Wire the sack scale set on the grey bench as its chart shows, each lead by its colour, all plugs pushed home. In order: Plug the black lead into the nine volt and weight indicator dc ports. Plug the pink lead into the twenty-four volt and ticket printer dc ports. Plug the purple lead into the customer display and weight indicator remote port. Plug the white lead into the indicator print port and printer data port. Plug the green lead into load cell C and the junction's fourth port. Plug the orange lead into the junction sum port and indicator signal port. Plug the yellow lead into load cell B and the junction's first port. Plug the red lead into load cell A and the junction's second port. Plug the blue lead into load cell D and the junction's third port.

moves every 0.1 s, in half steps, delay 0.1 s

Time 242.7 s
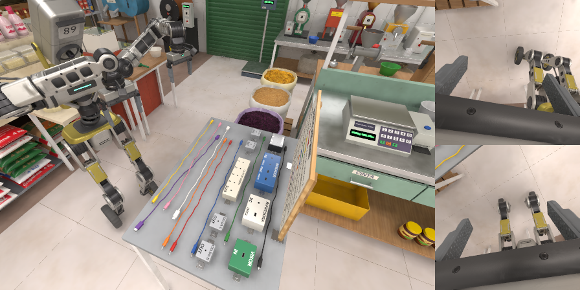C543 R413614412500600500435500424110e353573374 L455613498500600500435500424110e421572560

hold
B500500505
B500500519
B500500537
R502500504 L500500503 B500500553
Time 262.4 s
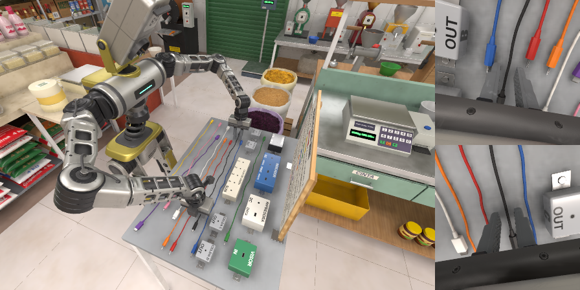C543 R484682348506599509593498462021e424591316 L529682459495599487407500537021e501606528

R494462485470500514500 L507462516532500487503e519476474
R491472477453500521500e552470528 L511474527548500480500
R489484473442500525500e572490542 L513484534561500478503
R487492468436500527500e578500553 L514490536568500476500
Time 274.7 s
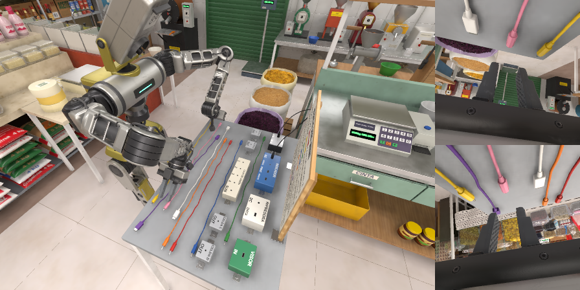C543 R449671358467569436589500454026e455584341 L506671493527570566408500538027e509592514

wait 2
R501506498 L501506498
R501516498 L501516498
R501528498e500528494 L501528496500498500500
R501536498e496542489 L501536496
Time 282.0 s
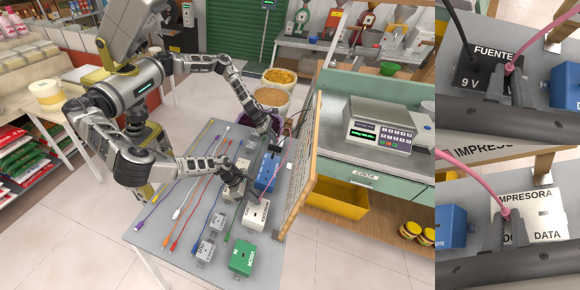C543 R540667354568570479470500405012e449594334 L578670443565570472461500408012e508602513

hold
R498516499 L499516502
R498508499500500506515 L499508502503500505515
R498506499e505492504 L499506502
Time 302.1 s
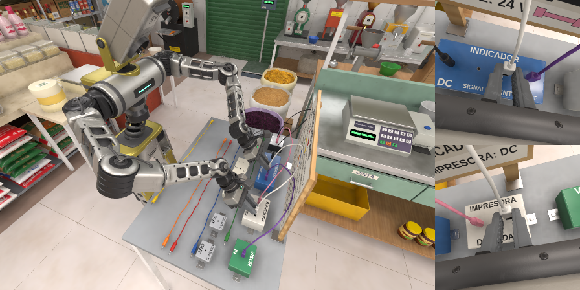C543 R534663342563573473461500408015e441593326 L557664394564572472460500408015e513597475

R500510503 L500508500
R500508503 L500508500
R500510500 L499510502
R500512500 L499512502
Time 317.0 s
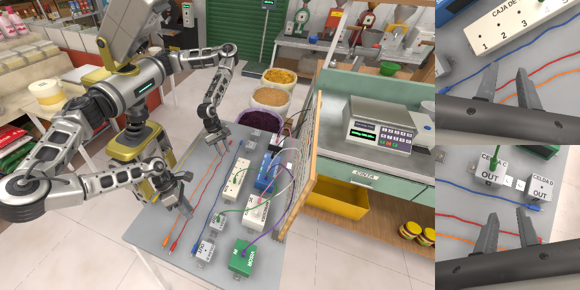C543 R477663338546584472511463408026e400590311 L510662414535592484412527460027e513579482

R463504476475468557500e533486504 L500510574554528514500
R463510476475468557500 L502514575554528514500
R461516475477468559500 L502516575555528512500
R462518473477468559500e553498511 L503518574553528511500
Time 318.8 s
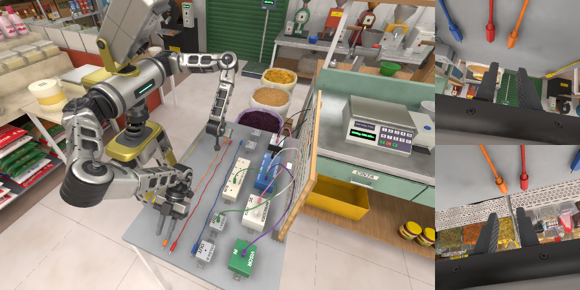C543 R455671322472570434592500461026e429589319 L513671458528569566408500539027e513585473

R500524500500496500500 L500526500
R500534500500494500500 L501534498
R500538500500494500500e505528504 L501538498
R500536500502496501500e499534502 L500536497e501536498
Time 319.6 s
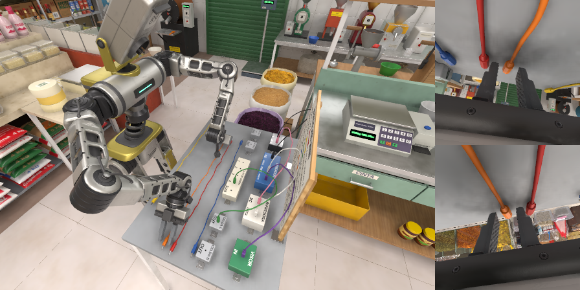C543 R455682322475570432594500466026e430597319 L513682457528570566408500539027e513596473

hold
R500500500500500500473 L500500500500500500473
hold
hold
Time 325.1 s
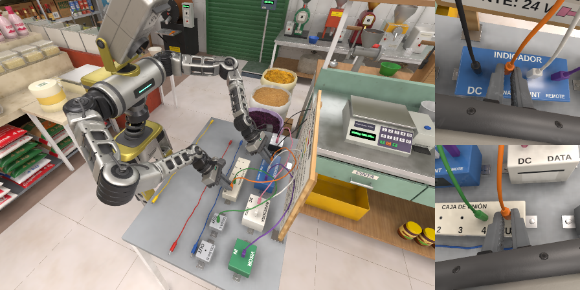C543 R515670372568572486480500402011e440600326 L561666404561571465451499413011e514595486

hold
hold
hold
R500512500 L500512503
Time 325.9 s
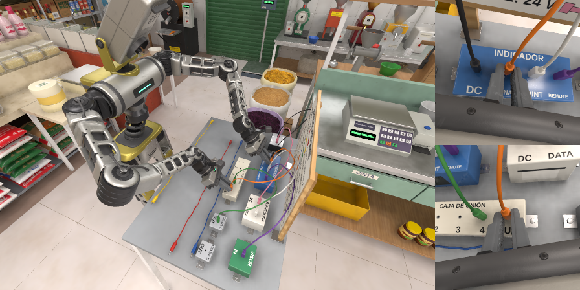C543 R515672372568572486480500402012e439602326 L561669404562570465451499413011e514598486

hold
R497520500
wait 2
R497514500 L500514503
R497506500500500506515 L500506503503500505516
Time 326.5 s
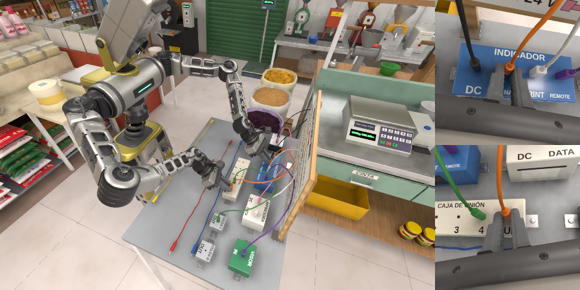C543 R515672372569571486480500402011e439603326 L561669404562570465452499413011e514598486

L500504503
hold
R502496501
R500496500 L497496500
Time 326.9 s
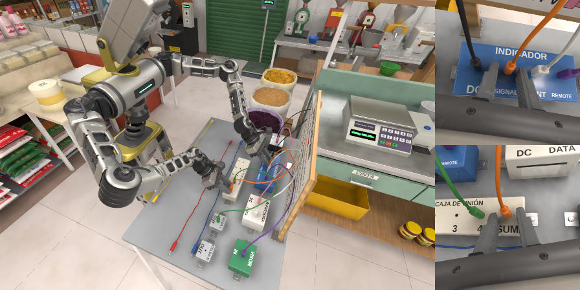C543 R514673372567573486480500402026e440602326 L561669404561572466451499413027e514598486

R493488502 L492490504
R482478503e494482492 L484478510501500498500
R466460506500498500500e486472486 L469460518501502498500e499470526
R452450507497496503500e480468483 L457450529503504500500e500458540
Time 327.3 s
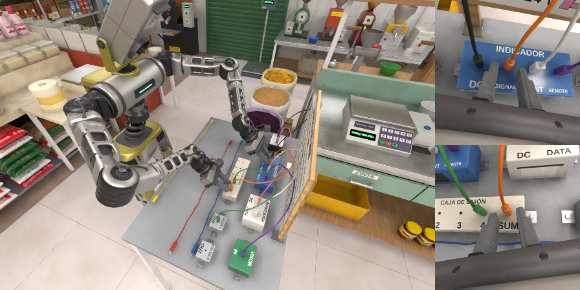C543 R511668372567573487480500402026e438599324 L557664406561571466451500413027e514594490

R440452506491490511500e480458483 L444456547513510503500e496452549
R431466502486482522500e482450484 L436472566526518509500e491448558
R424486496480474536500 L432492584540528515500e487448552
R419502494474468546500 L427508598549534520500e484450547
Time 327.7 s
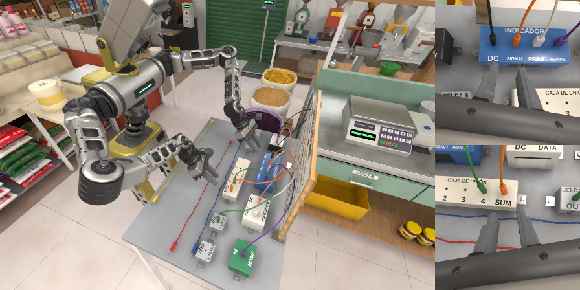C543 R496660373557581487494489401026e433589321 L544658420553580472440512421027e512584501

R416508491472464552500 L426516605554538522500
R417508490473464553500 L427518608557538522500e485482542
R415510489473464553500 L425518610557538522500e486494541
R415512489470462554500 L425518610556538524500e488508539
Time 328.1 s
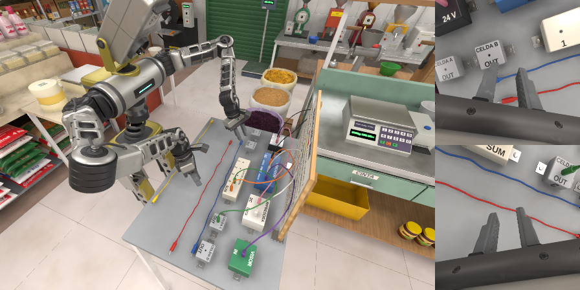C543 R478662371528594481527473407026e435579323 L529661443535593495419528449027e509578511

R415514489470462554500 L428518612557538522500e490510531
R417516487470464554500 L428520612559538523500e493520523
R418518486472464552500 L430522611559538523500e496534520
R418520486473464553500 L430522611557538522500e497534516
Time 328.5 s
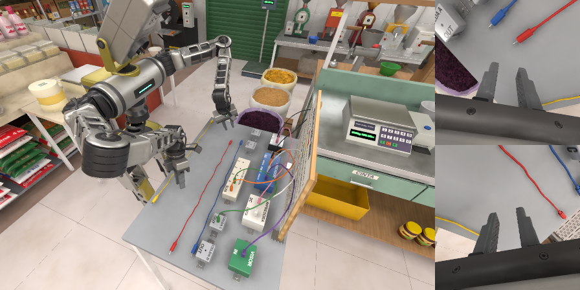C543 R462664369502594467557472423026e440577327 L516664463524594522406528482027e508581516

R418522486473464553500 L431522612557538522500e500522506
R421520485472464552500 L433520611556538524500e503518497
R428518486473466548500 L439518600553534521500e509514489
R437514488478472542500 L446514588545530518500
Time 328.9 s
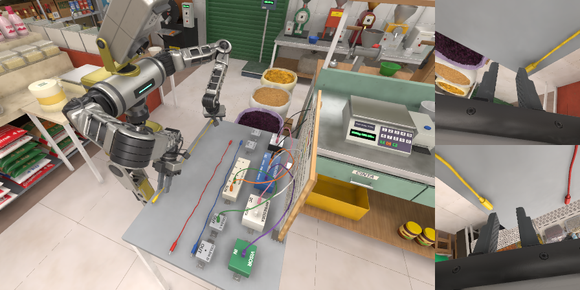C543 R445669366479582446584487447026e451580336 L502669487521583553402513518027e507586518

R454510490484480531500 L460510566534522513500
R471506494489486519500 L474506541522514508500
R486504498 L489504519512508505500
L495502506
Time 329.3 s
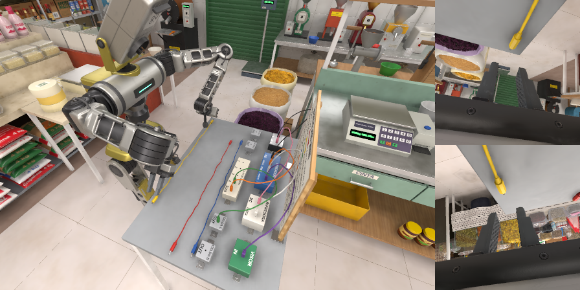C543 R436671364472570434592500460026e457587344 L494670499523571566406500533027e508590516

R500500500500500500500
hold
hold
R500506500 L500506500
R500514500 L500514500
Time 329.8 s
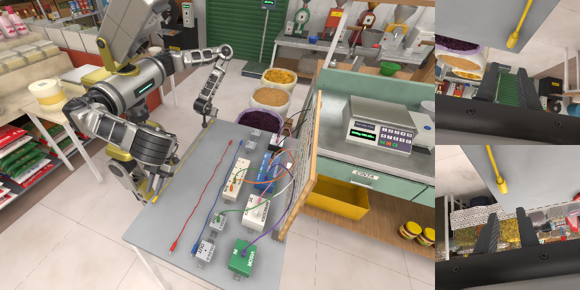C543 R436671364472570434592500461026e458587345 L494671499523571567406499534027e509590515

R500524500 L500524500500498500500
R500532500 L500534500e501528496
R500538500 L500538500500498500500e497540497
R502538501e498538499 L499538502e498536496
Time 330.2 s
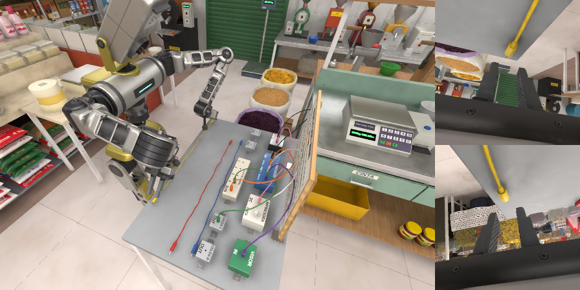C543 R436675364472570434592500460026e458591346 L494675499523571567406499533027e509594514

R502528501e492538491 L499528502500498500500
R500518500e491530489 L498516499
R500508500500500500500 L500508497
L500504500500500500500
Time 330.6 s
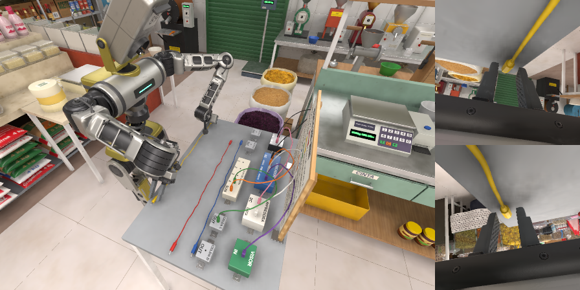C543 R436682364472570434592500461026e458598345 L494681500522570568405499532027e509599513

hold
R500500500500500500473 L500500500500500500473
hold
hold
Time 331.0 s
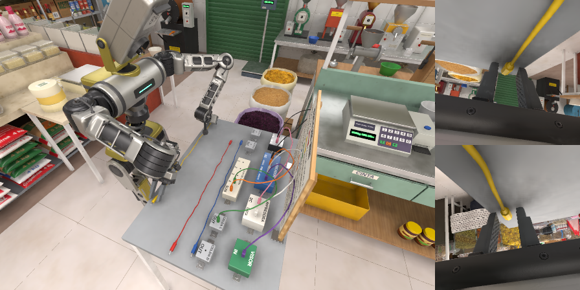C543 R436682364472570434592500460021e457599345 L494682500522570568405499532015e509599512

L500500500
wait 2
R507486498500506500500 L507486498500496500500
R515468494500514500500 L516468493500492500500
R531446492501524498500 L526446488498482496500
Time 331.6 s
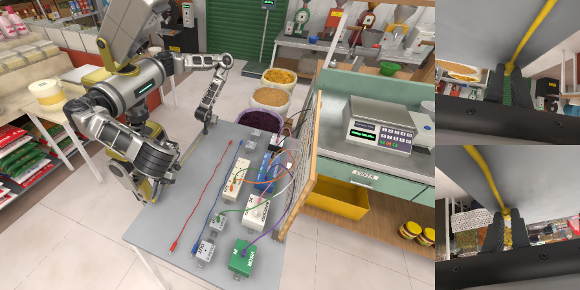C543 R437681364471570435591500459011e457598344 L494681499521570568405499531011e509598513

R542430494500534494500 L535430483497474495500
R550424503499544489500 L540422481492464491500
R552424513500550484500 L540422481488456487500
R554426520500552479500 L537428481486450483500
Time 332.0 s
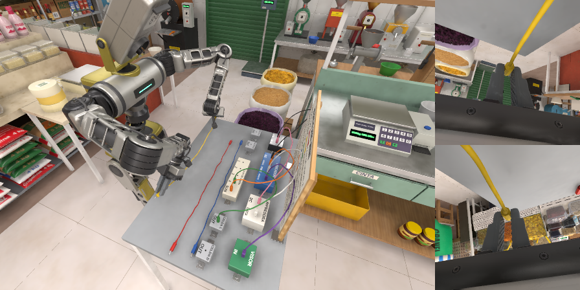C543 R445667364459572444579496438011e452586338 L501667496511572568401504513011e507590519

R553432524499552476500 L534432482486448483500
R553434527499552476500e485454496 L534434482483448483500
R555436528499552473500 L534436479481448482500
R556438529500548469500 L535438480478452479500
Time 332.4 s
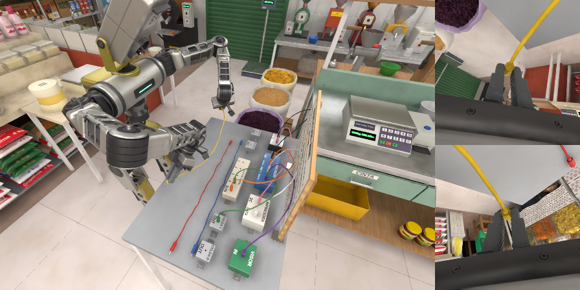C543 R458650369453580463543484411011e448574335 L510650491494581558406516469011e502582527

R556442527501542464500 L538442477477458475500
R560448525501534459500 L541448477471466470500e475482526
R564454523500526453500 L545454475466474466500e470484532
R566456524500522448500 L545456475464478462500
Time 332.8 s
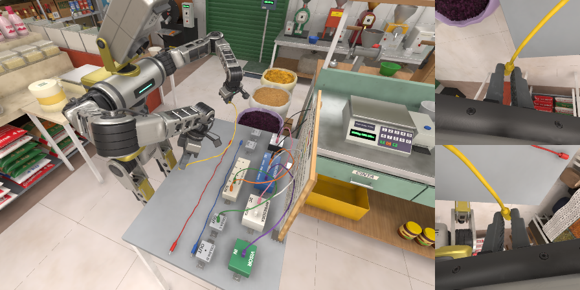C543 R471638375469592476509477403011e444566335 L518638486497592539424523439011e496578533

R566456524500520445500 L546456473463480461500
R567454523500520445500e484458510 L548454475461480459500
R567454523498520446500 L548456475463480461500
R569460527500516448500 L547462469464482462500
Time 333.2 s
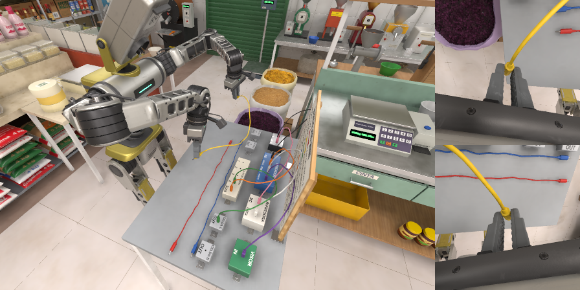C543 R486628379504597477484478404011e441558337 L528628480521597513442523422011e490580541

R575472532501510449500 L545472459463486463500
R582496543503500453500 L541494446465490467500
R588518556506488458500 L537518432469496471500
R597540569508478462500e547530534 L533538418472502474500
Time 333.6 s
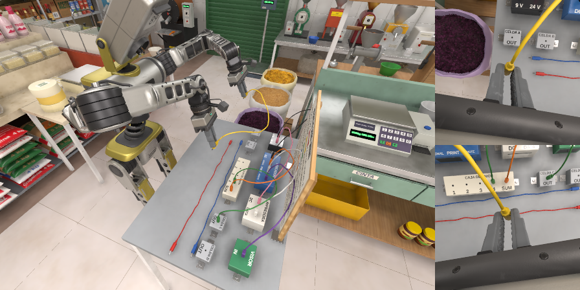C543 R502624388537590477473487405011e446557342 L537624470544589491455514412011e489582542

R600552574510472464500e551542538 L529552407473504477500
R596560576508470465500e553554537 L525560409474506478500
R587564571507472470500e550562537 L521564416477506481500
R566570556505478478500 L516570435483506486500
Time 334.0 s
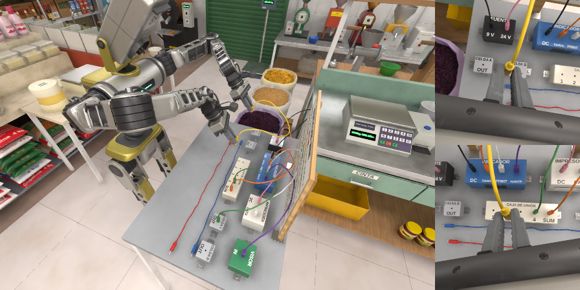C543 R521633401559580490488496401011e454564348 L543633453556579476454505411011e494583537

R544576537503484484500 L511580457488504490500
R523582519 L507588477e522532474
R508586506501496496500 L499592492e518530479
R500582500e506538500 L498586499e511534483
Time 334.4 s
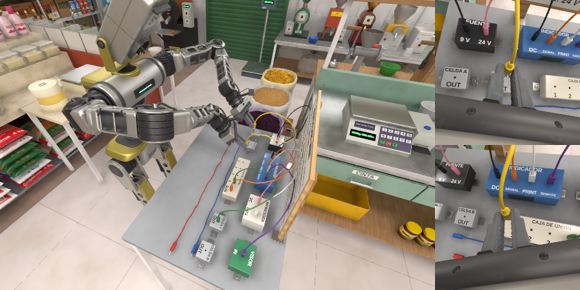C543 R532649410569572499499500400011e462578354 L545649443562571467452500412011e501589530

R498572499e509546508 L499576502e509534486
R499552502 L499556502e506524490
R497536500 L497536500e504516493
R500516497 L500518500e501508498
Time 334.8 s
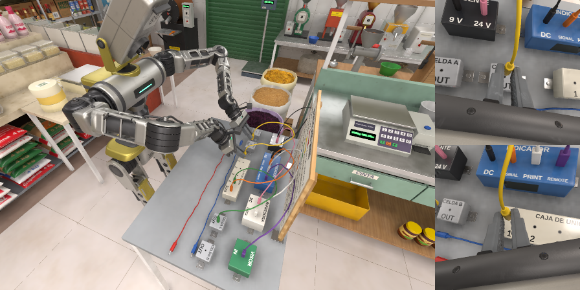C543 R532665410570572500500500400011e464589356 L545666443562571466452500412011e503597526

Le500504500
hold
hold
hold
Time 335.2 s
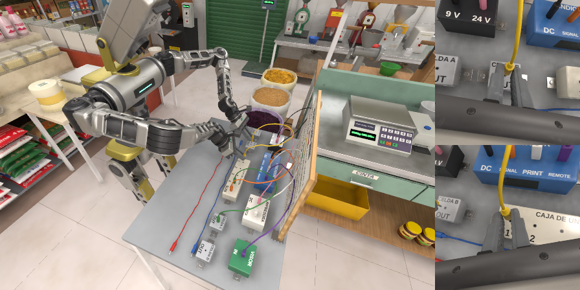C543 R532666410570572500500500400011e464590356 L545668443562571467452500412011e503597526

hold
R498504499 L500502500
R497508500 L500506500
R497510500 L498510499
R500508500 L498510499
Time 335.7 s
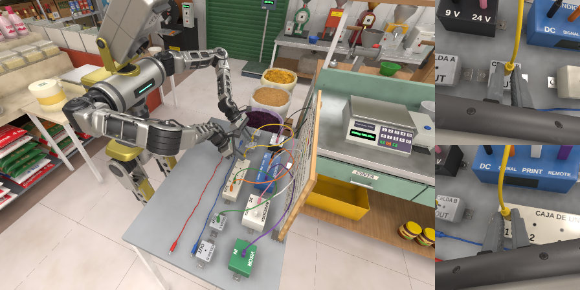C543 R531667410570572500500500400011e464591356 L545669443562571467452500412011e503598525

R500510500 L500510500
R500512500 L500512500
R500514500 L500514500
R500514500 L500516500500500500500
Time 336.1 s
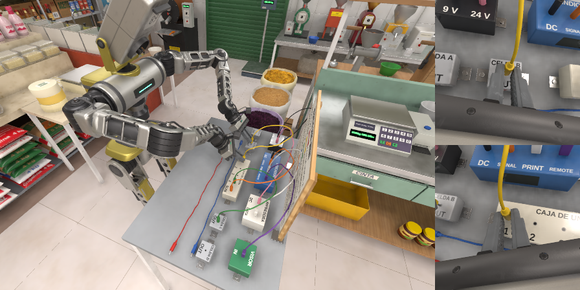C543 R531669410570572500500500400011e464592356 L545671443562571466452500412011e503599525

hold
hold
hold
hold
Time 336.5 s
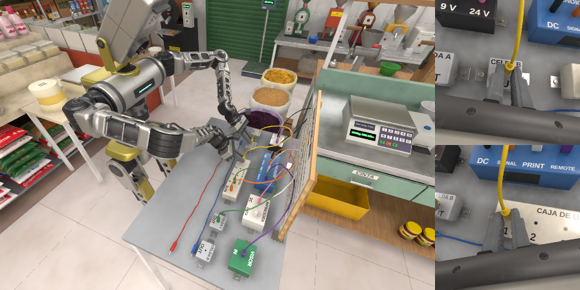C543 R531671410570571500500500400011e464593356 L545672442562571466452500412011e503600525

R500510500 L499512502
R498518499 L497518503
R498524499 L497526503
R497530500 L497530503e505504491
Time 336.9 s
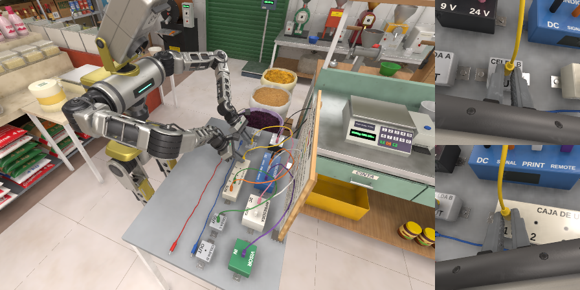C543 R531671410571570500500500400011e464595356 L545673442564569466452500412011e503601525

L497530503
R497520500
hold
hold
R497514500 L497512503
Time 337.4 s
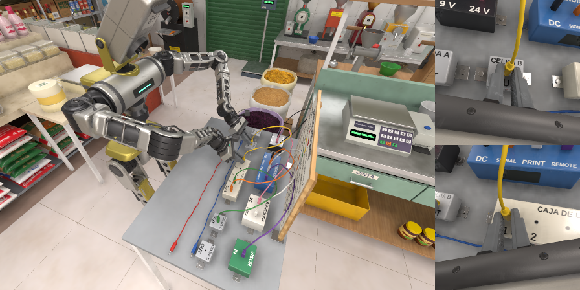C543 R531672410572570500500500400011e464596356 L545674443564569465452500412011e503601524

R497508500499500507515 L497506503502500507516
R497506500 L497504503
R500500500500500503500
L500498500502500501500
